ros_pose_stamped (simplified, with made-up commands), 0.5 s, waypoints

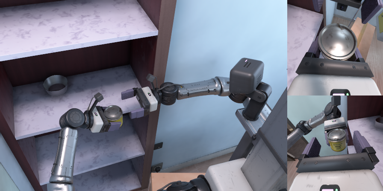R 421 325 141, -13 99 0, 99 13 0, 94. L 413 391 83, 17 -89 -42, -98 -19 0, 70. Base. Camera -239 496 915, 65 -23 -73, -27 -96 5
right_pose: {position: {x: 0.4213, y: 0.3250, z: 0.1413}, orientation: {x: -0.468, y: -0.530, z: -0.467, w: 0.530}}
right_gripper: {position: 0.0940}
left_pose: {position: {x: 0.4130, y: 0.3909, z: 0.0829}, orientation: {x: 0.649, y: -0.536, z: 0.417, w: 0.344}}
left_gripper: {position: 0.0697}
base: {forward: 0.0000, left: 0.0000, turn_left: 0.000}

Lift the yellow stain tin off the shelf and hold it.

right_pose: {position: {x: 0.4151, y: 0.3580, z: 0.1413}, orientation: {x: -0.468, y: -0.530, z: -0.467, w: 0.530}}
left_pose: {position: {x: 0.4130, y: 0.3909, z: 0.0829}, orientation: {x: 0.649, y: -0.535, z: 0.417, w: 0.344}}
left_gripper: {position: 0.0600}
base: {forward: -0.0006, left: -0.0001, turn_left: 0.000}
